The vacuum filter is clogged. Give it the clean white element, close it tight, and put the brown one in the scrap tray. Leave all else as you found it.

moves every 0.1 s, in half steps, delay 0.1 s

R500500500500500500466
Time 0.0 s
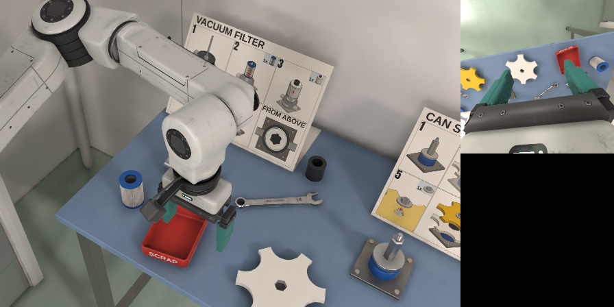C547 R496679374500600500414500551094e441626435

R499502506500506500500
R497504516500516500500
R495508537500534500500
R492514560500556500500
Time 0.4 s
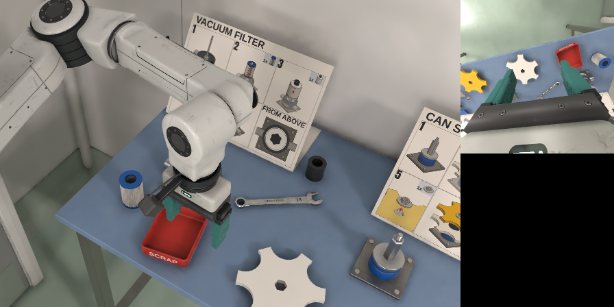C547 R496680376500600500418500558077e440627435

R492522579500574500500e450538535
R489526591500584500500e445536533
R489526597500590500500
R488526599500594500500
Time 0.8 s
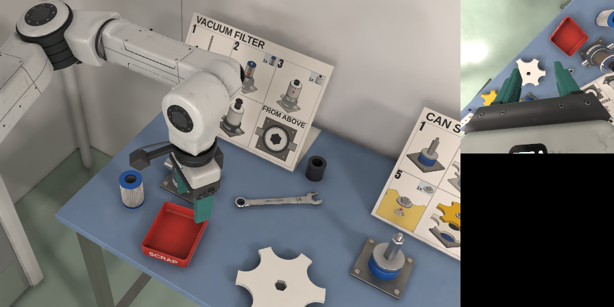C547 R494685393500600500460500592060e430635442

R488526599502594501500e444538524
R488526599503594499500e449528517
R491526598501594498500e450526516
R491526598500594500500e453524513
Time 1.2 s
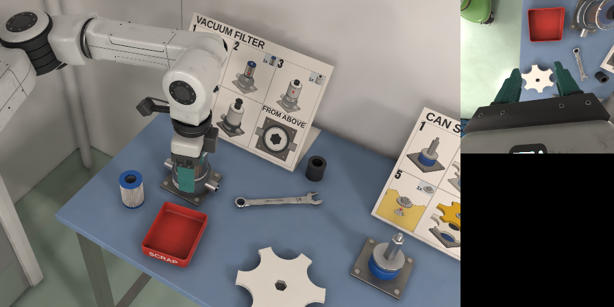C547 R492690415500600500528500596060e419643447

R488526599502594501500e464520508
R488528599502594501500e462520508
R488526599501594498500e472516505
R489526597501594498500e474514504
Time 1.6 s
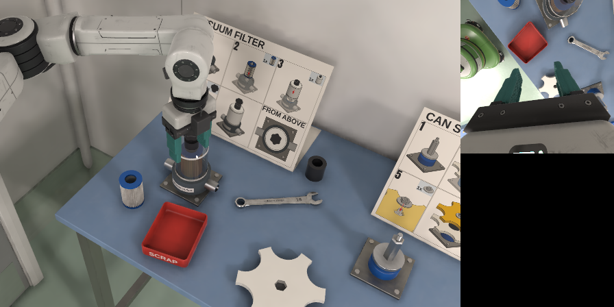C547 R490696436500600500582501557060e410648449

R489526597501592498500
R488526599502592501500
R490526594502588501500
R492522584501582498500e497508501
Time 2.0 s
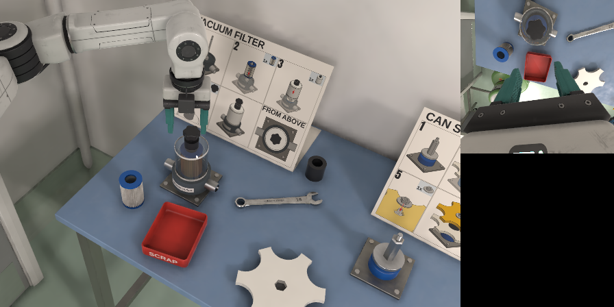C547 R488702457499600500600500494060e406652450

R492518564501564498500
R494510543503542499500
R499506522502522501500
R501500507
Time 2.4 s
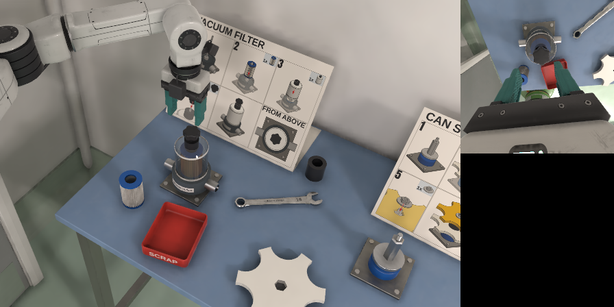C547 R486705469500600500589500455060e406653450

R500498500500502500500
hold
hold
R503504499
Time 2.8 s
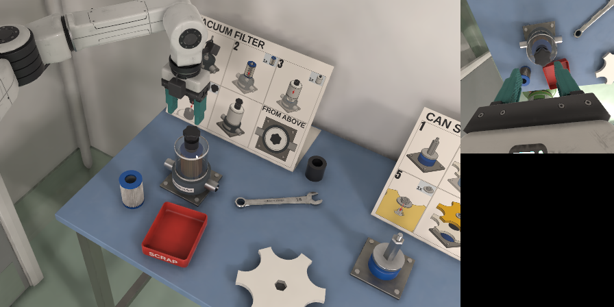C547 R486705470500600500588500453060e406653450

R508514497501504498500
R514528497501506498500
R517542496500508500500
R512552497e514524497
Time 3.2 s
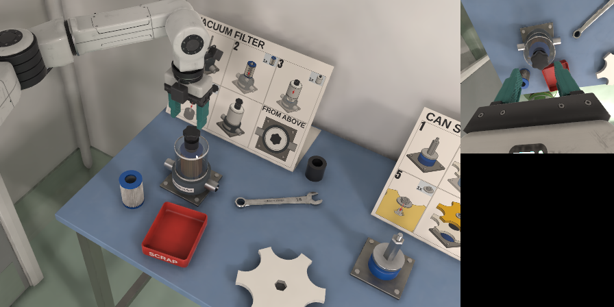C547 R488710469501600500587500451060e407655450

R505554498500502500460e507520499
R501546498500502500460
R501534498500502500460
R500518500
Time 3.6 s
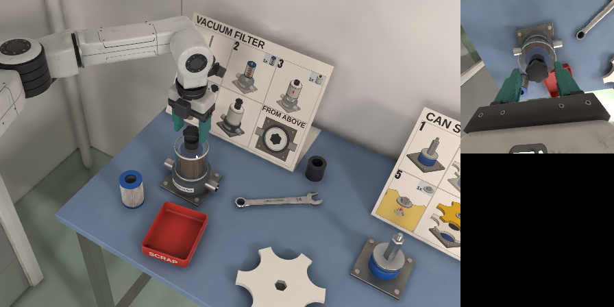C547 R489720469500600500586500448055e409660449

R500508500500500500460
R500502500500498500460
R500500500500500500490
R500500500500500500490
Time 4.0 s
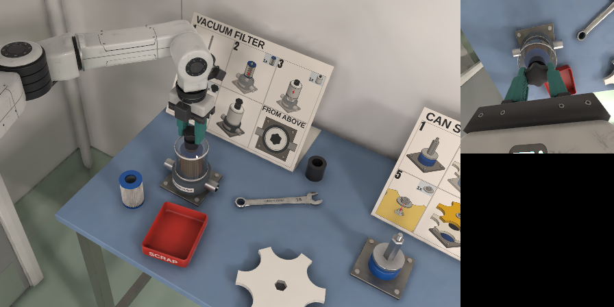C547 R489722469500600500586500448036e409661449

R500500500500500500490
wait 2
R500500500500454500500
R500500500500408500500
R500500500500388500500e500502500
R500500500500386500500
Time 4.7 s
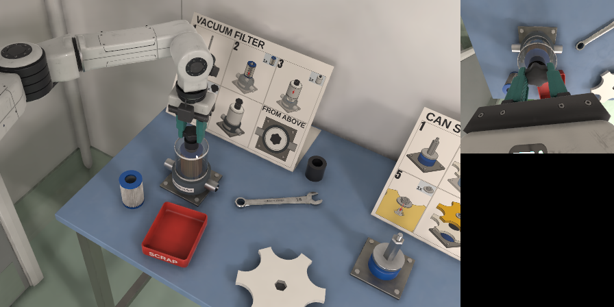C547 R489722469500600500598500478036e409663449

R500500500500386500500
R500500500500386500500e498504499
R500500500500386500500
R500500500500386500500
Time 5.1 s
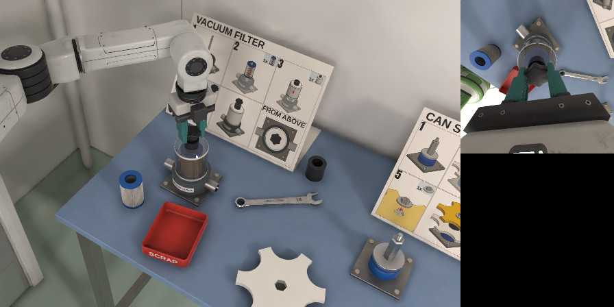C547 R490722469500600500582500557036e409663449

R500500500500388500500e498506499
R500500500500388500500
R500500500500386500500
R500500500500386500500e498504499
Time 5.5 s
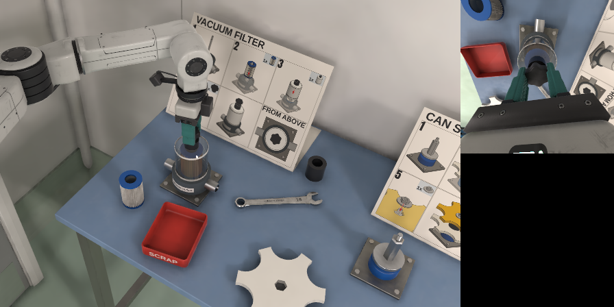C547 R490722469500600500514500599036e409664449

R501500498500386500500
R501500498500386500500
R501500498500388500500e501508498
R498500499500388500500
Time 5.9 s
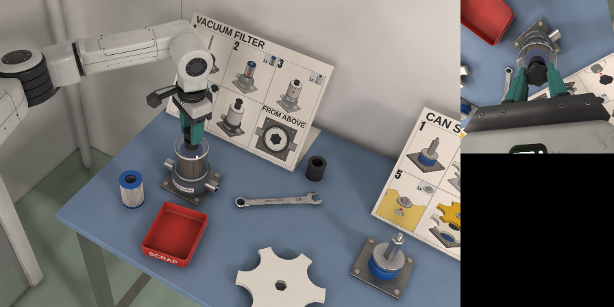C547 R490722469500600500436500577036e409666449

R499500497498386499500e498506499
R501500498498386499500
R501500498498386499500
R501500498500388500500e501508498
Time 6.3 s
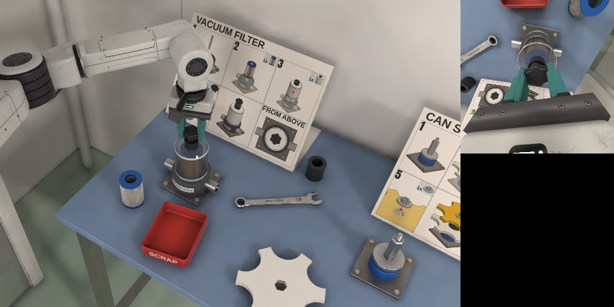C547 R490722469500600500400500505036e410667449

R501500498500388500500
R501500498500386500500
R501500498501386498500e501512498
R501500498501386498500
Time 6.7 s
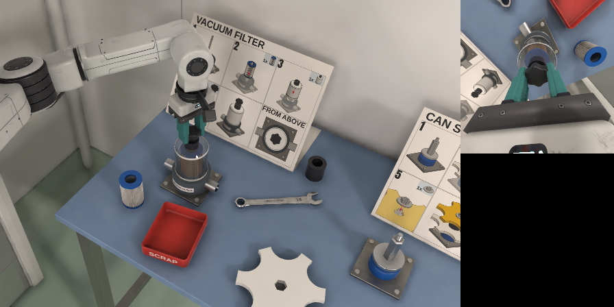C547 R489722469500600500429500430036e410670448

R501500498501386498500
R501500498501394498515e501512498
R501500498501430498514
R501500498501470498500
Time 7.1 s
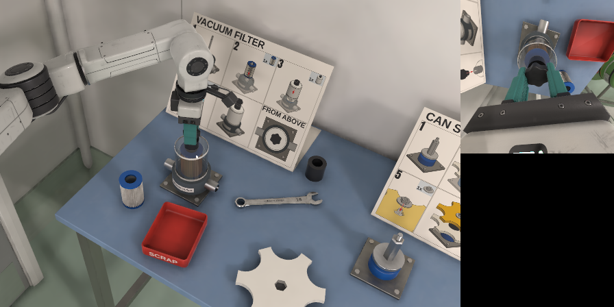C547 R489722469500600500502500400036e410672448

hold
R499498502500498500500
hold
hold
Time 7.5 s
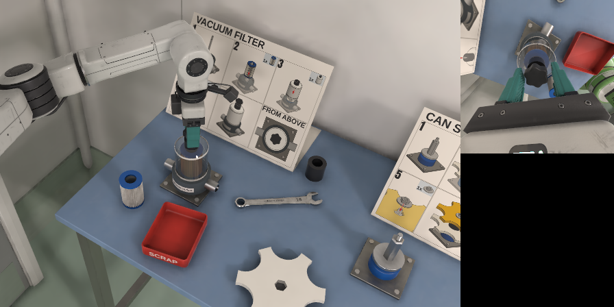C547 R490722469500600500515500401050e410673447

hold
hold
R500500500500544500500
R500500500500590500500e495488502
R500498500500608500500
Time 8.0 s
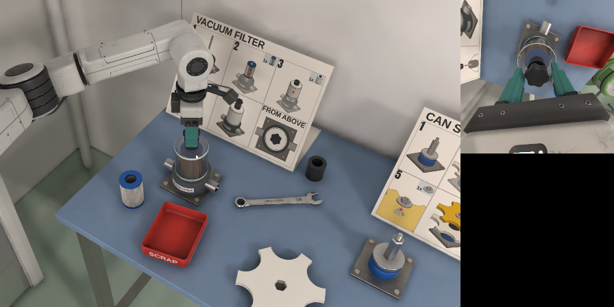C547 R490722469500600500494500400050e410672447

R500498500500608500500
R500500500500608500500e495488502
R500500500500610500500
R498498499500610500500
